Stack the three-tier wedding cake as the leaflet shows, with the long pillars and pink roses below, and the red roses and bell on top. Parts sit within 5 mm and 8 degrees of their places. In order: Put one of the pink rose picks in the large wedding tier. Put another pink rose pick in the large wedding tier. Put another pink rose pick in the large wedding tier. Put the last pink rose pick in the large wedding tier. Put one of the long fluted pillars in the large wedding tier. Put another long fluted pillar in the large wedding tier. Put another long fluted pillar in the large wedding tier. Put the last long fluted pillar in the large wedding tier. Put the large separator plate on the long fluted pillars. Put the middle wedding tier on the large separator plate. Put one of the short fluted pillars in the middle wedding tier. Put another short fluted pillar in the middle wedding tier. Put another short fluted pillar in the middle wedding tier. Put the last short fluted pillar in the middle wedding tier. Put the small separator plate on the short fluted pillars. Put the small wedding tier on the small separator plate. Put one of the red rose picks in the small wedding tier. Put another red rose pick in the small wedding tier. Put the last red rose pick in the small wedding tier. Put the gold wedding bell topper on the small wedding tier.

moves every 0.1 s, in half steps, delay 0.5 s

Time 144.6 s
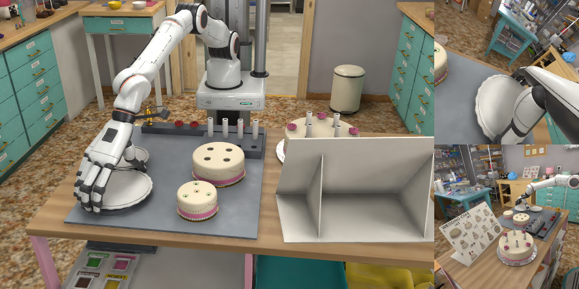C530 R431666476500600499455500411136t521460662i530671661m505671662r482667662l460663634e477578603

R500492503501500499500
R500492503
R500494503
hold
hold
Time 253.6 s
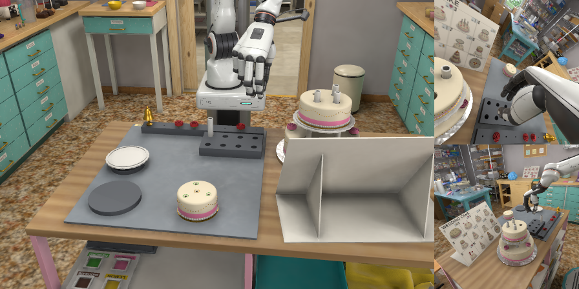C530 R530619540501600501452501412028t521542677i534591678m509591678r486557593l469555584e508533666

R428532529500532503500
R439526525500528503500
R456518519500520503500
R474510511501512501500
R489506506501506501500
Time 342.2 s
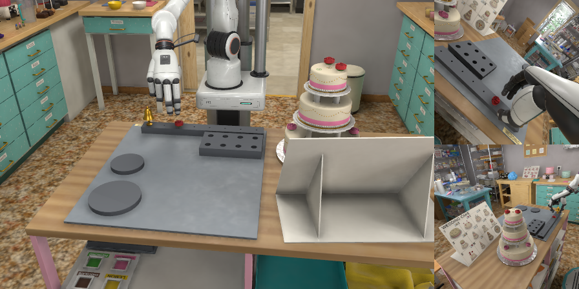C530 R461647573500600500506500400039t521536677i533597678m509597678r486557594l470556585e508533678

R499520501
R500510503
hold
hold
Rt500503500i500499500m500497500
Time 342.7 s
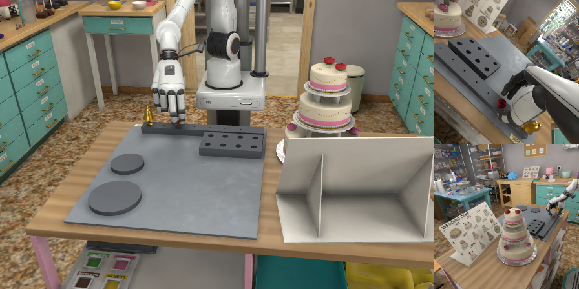C530 R464656570500600501506501400039t521536677i533597678m509597678r486557594l470556585e504533673

Rt500506500i500497500m500495500
Rm500495500
Rt500505500i500497500m500495500
Rt500504500i500497500m500495500
Rt500504500i500497500m500495500
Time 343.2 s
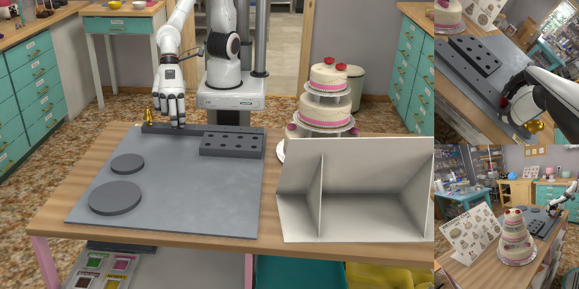C530 R464659570500600500506500400039t521536677i533597678m509597678r486557594l470556585e503533671

Rt500499500i500497501m499500500
Ri500496501m500501500
Ri500495500
Rt500504499i500499499m500498499
Rt500508498i500498498m500495498r500501497l501500497
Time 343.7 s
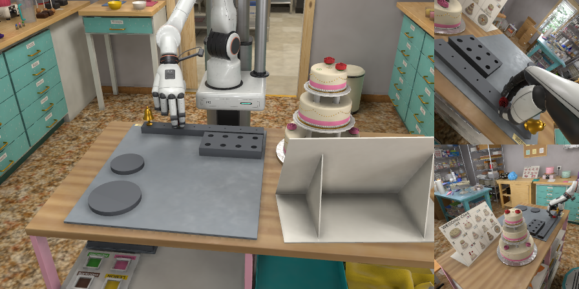C530 R464659570500600500506500400026t522543677i533592678m509589678r486557594l470556585e503533671

Rm500496499r500500496
Ri499496499m500496499r500500496l501501496
Rt500507499r500500496l501501496
Rr500500496
Rr500500496l500501497
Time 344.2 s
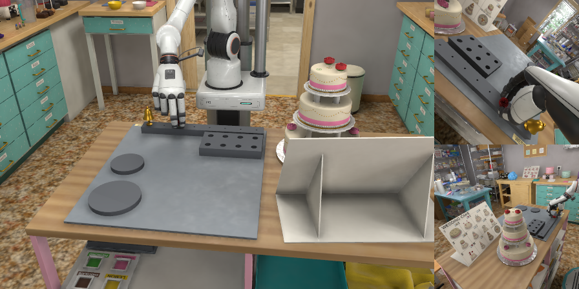C530 R464659570500600500506500400025t522543677i534590678m509589678r486557594l470556585e503533671

Rr500501496l500501497
hold
R500492500r500501496l500501497
R500484500
R500470500r499501497l500501497
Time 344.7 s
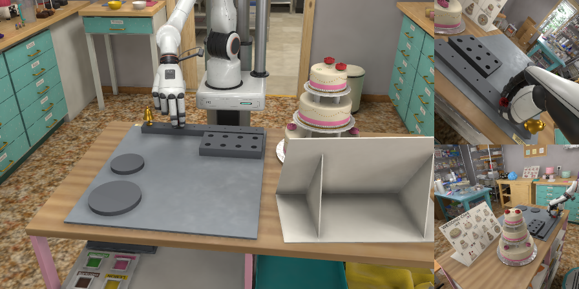C530 R464659570500600500506500400023t521544677i533589678m509589678r486557587l470557579e503533671

R503458500
R514440494t501508498m500496498r499502498
R531424487t501509497m500495498
R554426479t501510497i500496499r500502499
R575436471t500510497
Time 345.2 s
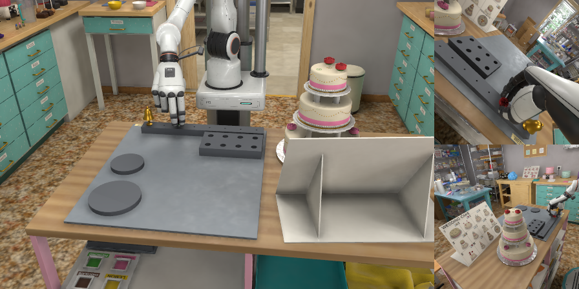C530 R464656570500600500506500400023t521544677i533589678m509589678r486558582l469558574e504533672

R586442465
R589444465
R590444466500502497500
R590442466
R588442466
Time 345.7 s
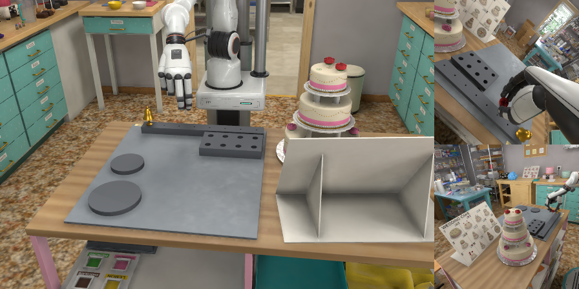C530 R473639566500600500505500400023t522545676i534589678m509588678r486560580l469559573e509533682

R588444466499500499500
R588446466
R592444465
R590444466500502497500
R588444466
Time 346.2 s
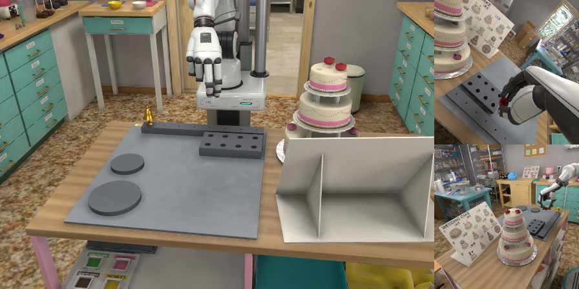C530 R498623557499600501504501400023t522545676i534589678m509588678r486561580l469559573e508534688

R589442465
R588444466
R588444466
R589444465499500499500
R588444466
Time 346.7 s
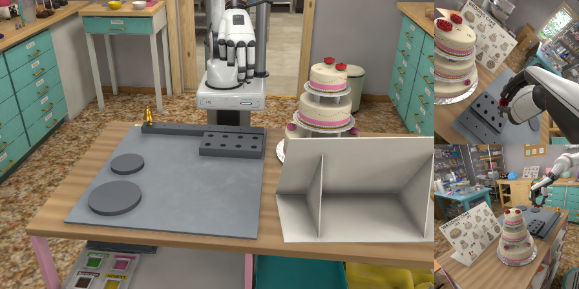C530 R522608547499600501503501400023t522545676i534589678m509588678r486561580l469559573e505533683

R586444468500502497500
R586444468
R579450470
R565466476
R547486484499500499500
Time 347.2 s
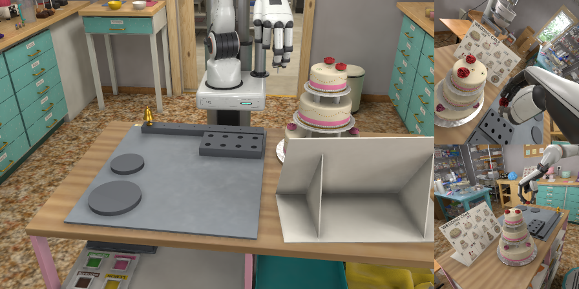C530 R547593538499600500502501400023t522545676i534589678m509588678r486561580l469559573e507533669

R525508490
R508520497
R501518501t501509498l500501499
Rt500507499i499497500m500496499
R497498503
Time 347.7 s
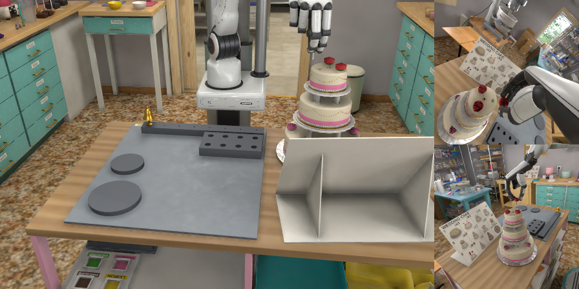C530 R569581529499600501501501400023t522545676i534589678m509588678r486561580l469559573e517536653

Rt500507498l501499500
hold
hold
R497496503
R494496503
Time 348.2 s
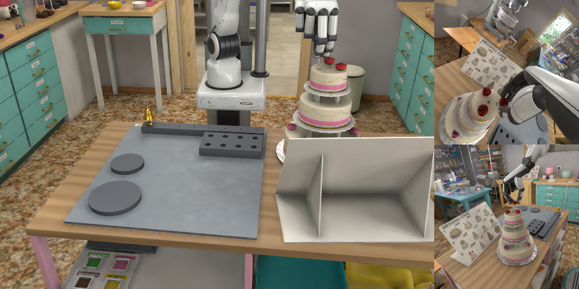C530 R572584528500600500501500400023t522544677i534589678m509589678r486561580l469560572e518537651

hold
hold
hold
hold
hold
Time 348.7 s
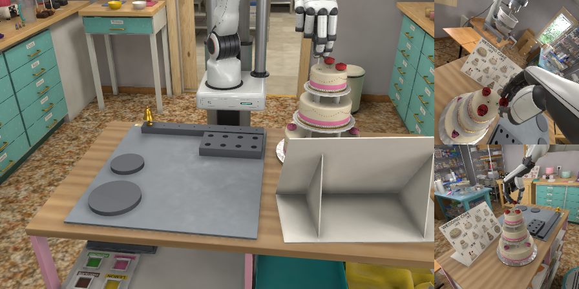C530 R571584528500600500501500400023t522544676i534589679m509589678r486561580l469559572e518537651

hold
R499500501
R501502499
R503504497
R503504497
R500506497
R500508497
R500508500
R499508501
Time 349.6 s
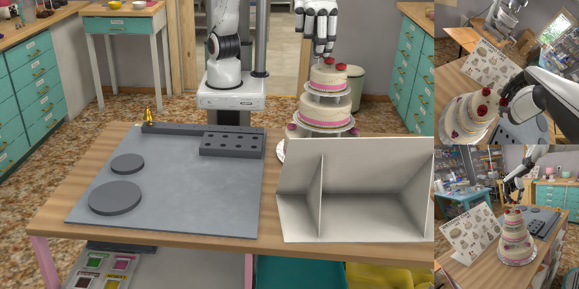C530 R572584528500600500501500400023t522544676i534589679m509589678r486561580l469559572e518537651

R497508503
R497508503
R497508503
R497508503
R499508501
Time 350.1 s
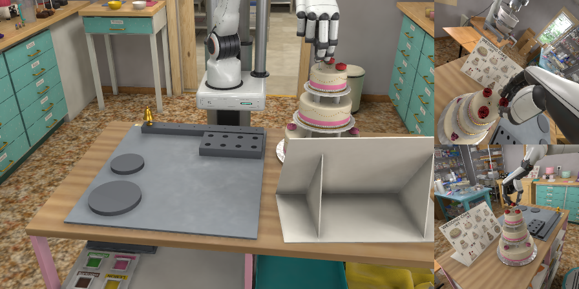C530 R572587527500600501501501400023t522544676i534589679m509589678r486561580l469559572e519538650

R499508501
R497508503
R497508503
R497506503t500504499i500499499m500498499
Rt500499500i500499500m500499500
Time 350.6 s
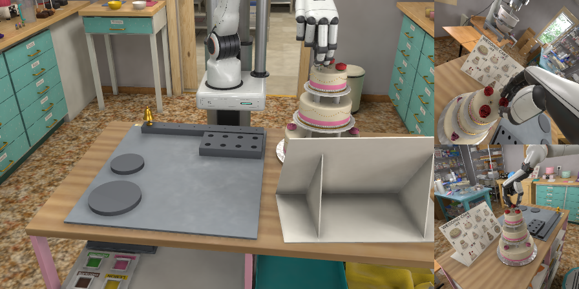C530 R572590527500600500501500400023t522544676i534589679m509589678r486561580l469559572e519537650

Ri500501500m500501500
Rt500498500i500502500m500502500
Rt500498500i500503500m500503500
Rt500497500i500503500m500503500
Rt500497500i500504500m500504500r500499502l500500503
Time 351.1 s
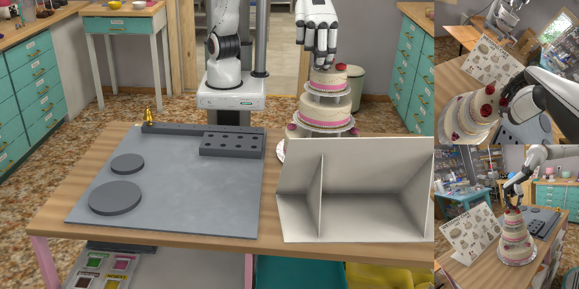C530 R572592527500600500501500400024t522544676i534590678m509589678r486561580l469559572e518537651

Rr500497509l500498505
Ri500501500r500499507l501497509
Rt500499500r500499504
Rr500500503l500501504
Rl500500503
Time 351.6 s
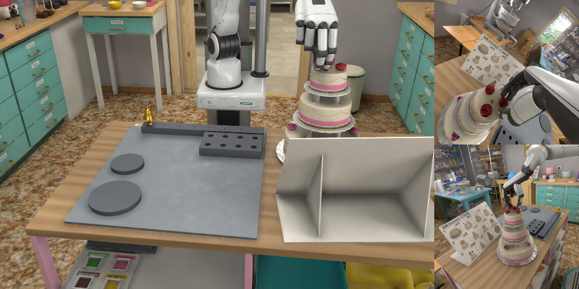C530 R572592527500600500501500400031t521540677i534593678m509592678r486561580l469559572e518537651

Rr500500503
Rr500500503
Rr500500503l501499501
R499496501
R499490501r500499502l501500501
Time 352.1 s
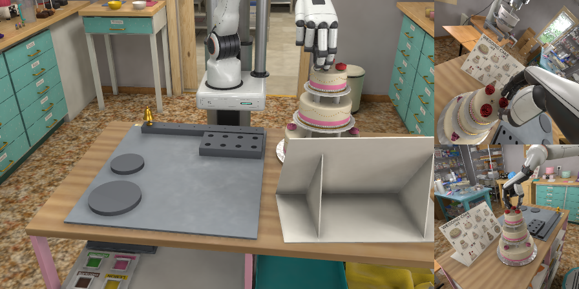C530 R572592527500600500501500400035t521539677i534595678m509595678r486558589l469557582e518537651

R497482503
R497474503
R493464505
R485454508
R468464514t500496500i500503500m500504500
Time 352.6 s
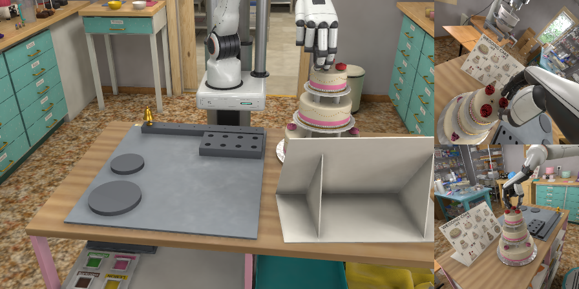C530 R572592527500600500501500400035t521538677i534595678m509595678r486558593l470555584e518537651

R446490521500502500500
R425514529
R411528535500502500500
R404532537
R403536538500504500500
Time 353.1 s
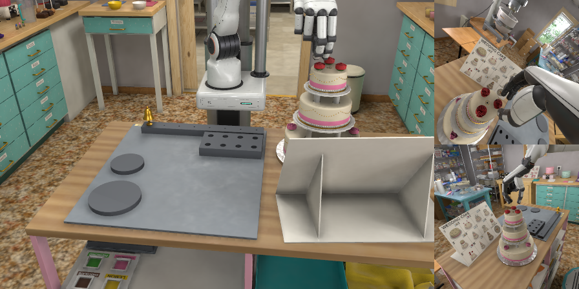C530 R570583527500600500501500400035t521538677i534595678m509595678r486557594l470556585e518537651

R403536538
R404534537501504501500
R403534536
R404536537501502501500
R403536538501504501500
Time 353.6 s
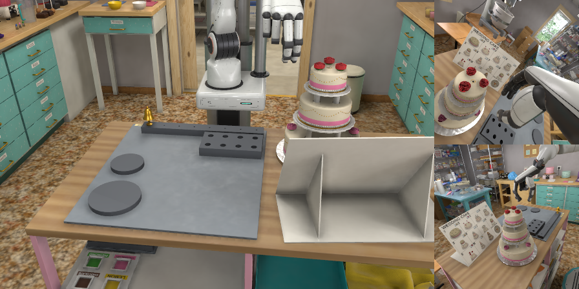C530 R548589535500600500500500400042t521535677i534598678m509599678r486557594l470556585e510534664

R404536537
R405534535
R403536536500504503500
R403536536
R404536537501504501500
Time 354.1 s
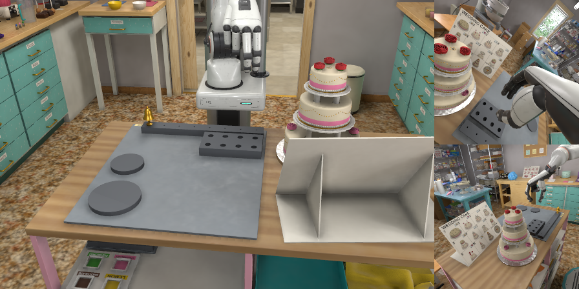C530 R522600545501600500497500400042t521535677i534598678m509599678r486557594l470556585e505533680

R404536537
R405536535
R405536535500504503500
R405536535
R405536535501504501500
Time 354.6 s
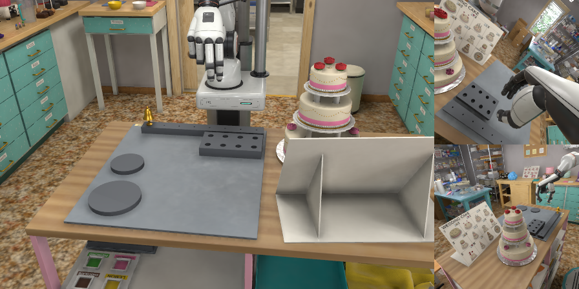C530 R496610555501600499495500400042t521535677i534598678m509599678r486557594l470556585e507534689

R403538536
R404538537
R405536535502504504500
R410536534
R415534534501502501500
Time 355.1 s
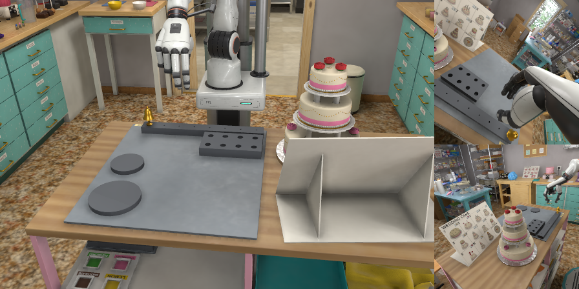C530 R470620565501600499492499400042t521535677i534598678m509599678r486557594l470556585e512534689

R429528527501502501500
R448518518
R474510511
hold
R499500501
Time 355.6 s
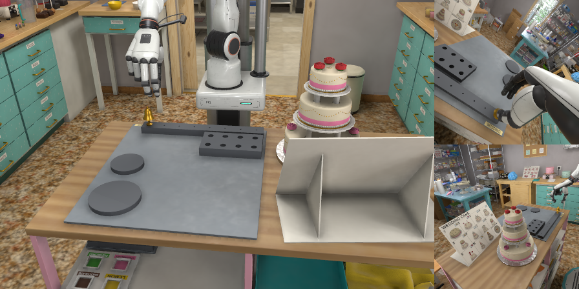C530 R444630574501600500490500401042t521535677i534598678m509599678r486557594l470556585e510533679

hold
R500498500500502500500
hold
hold
hold
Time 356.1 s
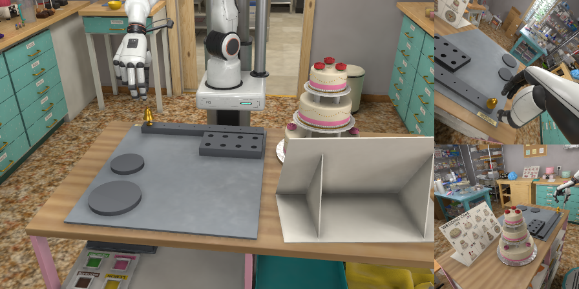C530 R434634578500600500489500401042t521535677i534598678m509599678r486557594l470556585e505533674

hold
hold
hold
R501500501
R503500500
R504500498
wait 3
R505510494
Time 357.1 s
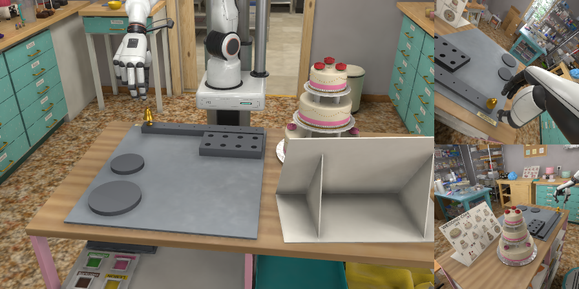C530 R434634578500600500488500401042t521535677i534598678m509599678r486557594l470556585e505533674

R511522485
R513538482
R512550487
R507552493
R503546497499500501500
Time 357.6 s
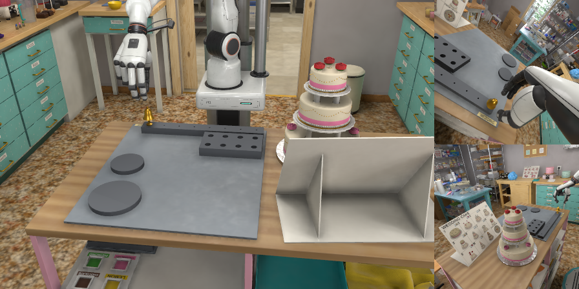C530 R434634577500600500488500401042t521534677i534598678m509599678r486557594l470556585e505533674

R501536501
R501524501
R500512503
hold
hold
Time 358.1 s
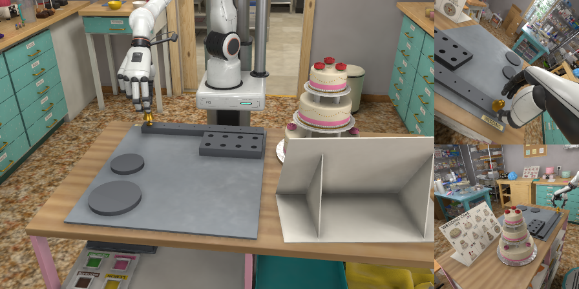C530 R437646574501600501488501401042t521534677i534598678m509599678r486557594l470556585e501533671

Rt500504500i500496500m500496500
Rt500506500i500493500m500494500
Rm500494500
Rt500505500i500493500m500494500
Rt500504500i500493500m500494500
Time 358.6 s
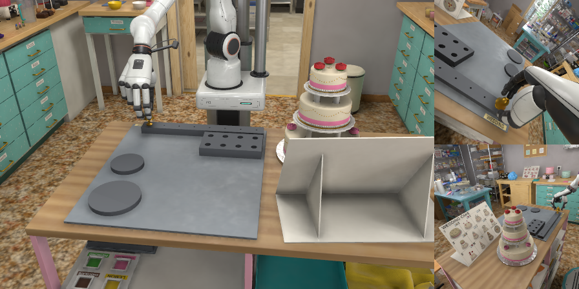C530 R437651574500600500488500401042t521534677i534598678m509599678r486557594l470556585e499533669

Rt500504500i500493500m500494500
Rt500504500i500496499m500494499
Rt500499500i500499499m500494499
Rt500502499i499496499m500499499
Rt501506498i499495499m499498499r500500499l500500499
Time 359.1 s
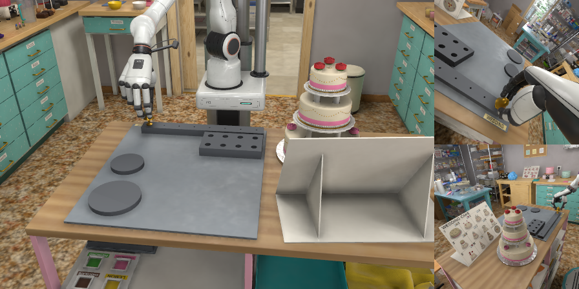C530 R437651574500600500488500401027t521541677i534589679m509591678r486557594l470556585e499533669

Rt501510498i499494499m499497499r500500496l501500496
hold
Rm500497499r500500496l501501496
Ri499494498r500500496l501501496
Rr500500496
Rr500501496l500501497
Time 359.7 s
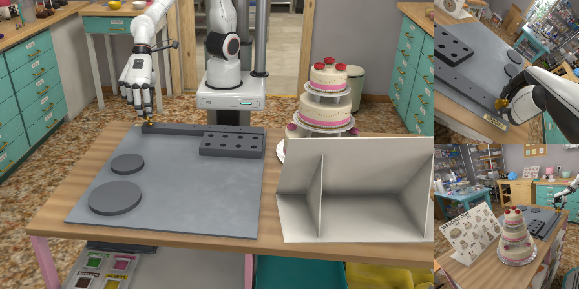C530 R437651574500600500488500401022t521542677i534585679m509586678r486557594l470556585e499533669

Rr499501496l500501497
Ri499494498r499501496l500501497
R500492500t500509498r499501496l500501497
R500484500m500496498l500501497
R500470500r500502498l500501498
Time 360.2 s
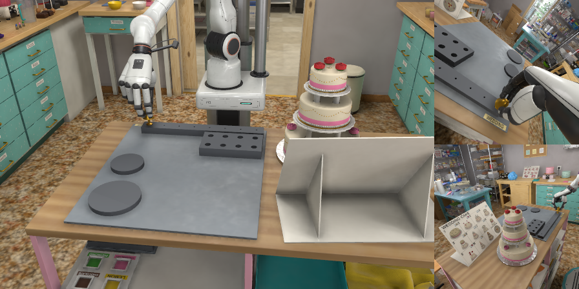C530 R437651574500600500488500401021t521543677i534585679m509585678r486557587l470557578e499533669

R503460500i498494498
R514442497t502510497r500502499
R529428492r499502499
R553432483t502511497i499493498
R575444477
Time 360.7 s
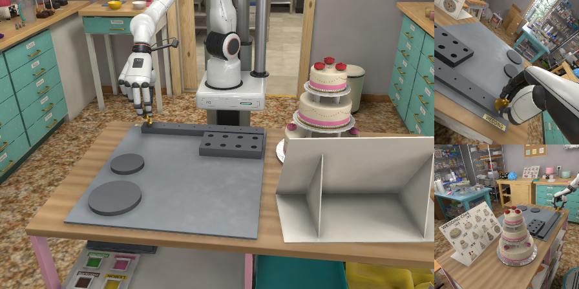C530 R437649574500600500488500401020t520543677i535585678m509585678r486558581l469559574e500533669

R587452473
R589450473
R589452473
R589452473
R591452472500502497500
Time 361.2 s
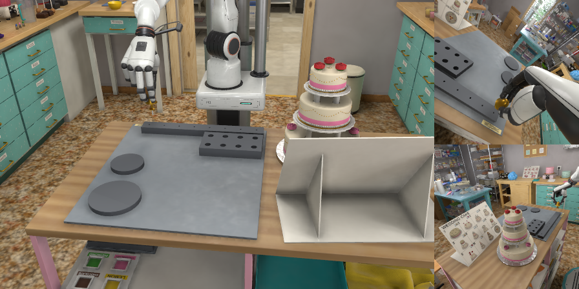C530 R443634572500600500488500401020t521543676i534585678m509585678r485561580l469559572e507533677

R589452470
R591452472
R589452473
R589454473
R589454470499500499500
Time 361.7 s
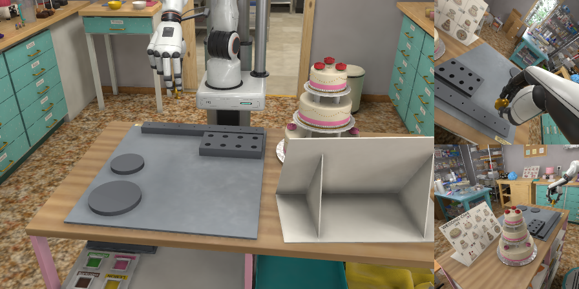C530 R468621564499600500488500401020t521543676i534585678m509585678r485561580l469559572e512534688

R588454472
R589452473
R589452473500500497500
R591454472
R588454472
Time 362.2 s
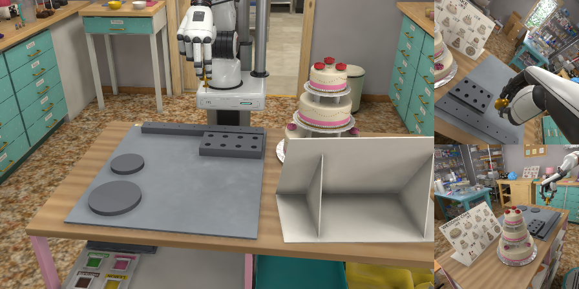C530 R492608557499600500487500401020t521543676i534585678m509585678r485561580l469559572e508535691

R587454473
R589452473
R589452473
R588452472
R587454473500502500500
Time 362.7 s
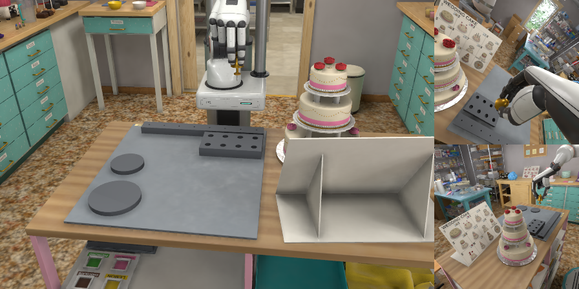C530 R517595549499600500486500401020t521543676i534585678m509585678r485561580l469559572e504534685

R587454473
R589454473500500497500
R587454473
R585454475
R581466477499500499500
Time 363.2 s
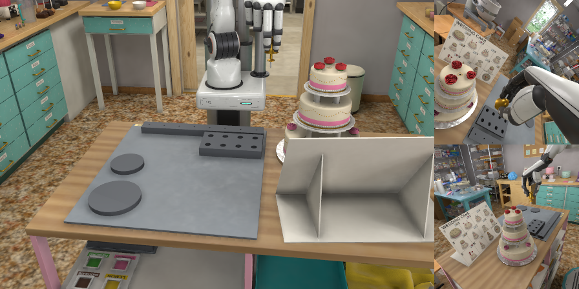C530 R542582541499600500486500401020t521543676i534585678m509585678r485561580l469559572e507533670

R571484478
R552512485
R531536490
R514542497
R501534501
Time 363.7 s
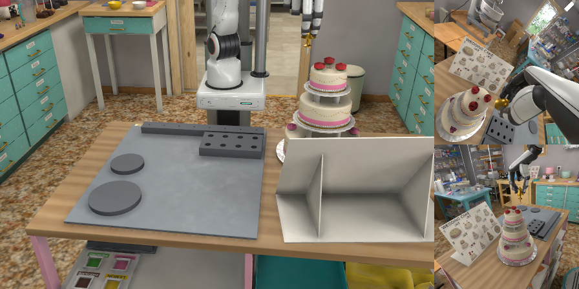C530 R567569534499600500484500401020t521543676i534585678m509585678r485561580l469559572e519537652

R497516503
hold
hold
hold
hold
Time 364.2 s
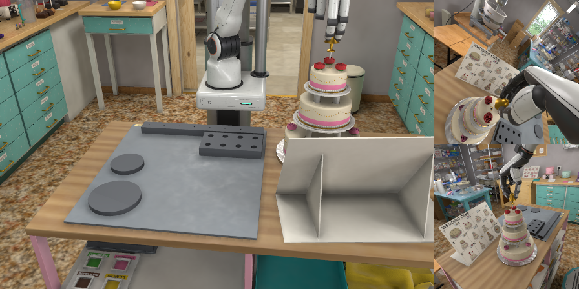C530 R580574529499600500484500401020t521543676i534585678m509585678r485561580l469559572e526541645

hold
R494498503
hold
R496496504
hold
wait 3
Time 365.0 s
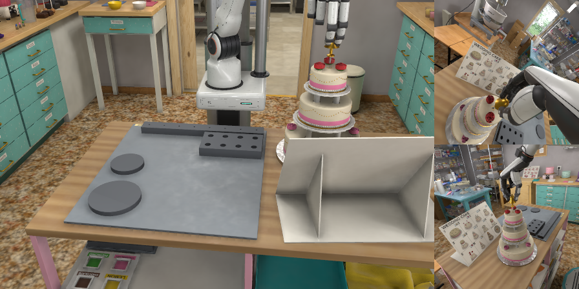C530 R580576529500600500484500401020t521543676i534585678m509585678r485561580l469559572e525540646

Rt503511498i498492498
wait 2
R499500501
R499502499503500500500
R499504499
R500504497504500498500
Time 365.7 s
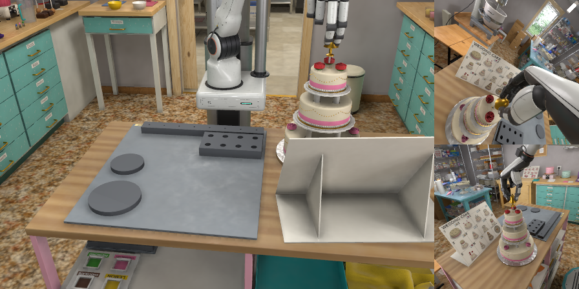C530 R580576530500600500484500401020t521543677i534585679m509585678r485561580l469559572e525540646

R500504500
R500506500503500500500
R499508501
R499508501
R497508503
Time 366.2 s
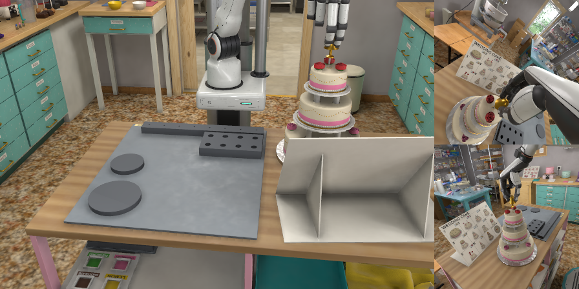C530 R580577529500600502484502401020t521543677i534585679m509585678r485561580l469559572e525541645

R497508503
R497508503
R499508501
R497508503
R497508503
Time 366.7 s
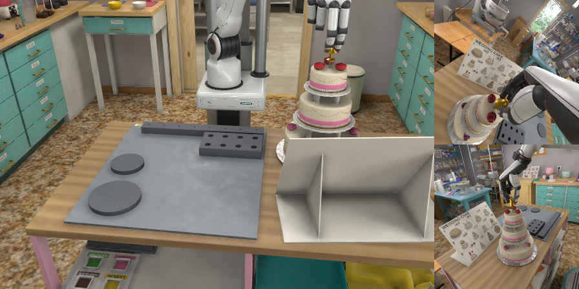C530 R580579529500600504484504401020t521543677i534585679m509585678r485561580l469559572e526541643

R497508503
R499508501
R499506501t501505499i499496499m500498500
Rt500499500i500499500m500499500
Ri500501500m500501500
